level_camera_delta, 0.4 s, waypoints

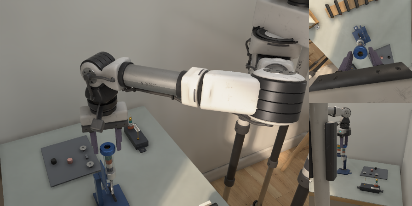R -121 512 576, -1 100 0, -97 -1 -24, 48. Base. Camera 724, 0 55 84, 100 0 0

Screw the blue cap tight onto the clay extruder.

R500500499500500500477
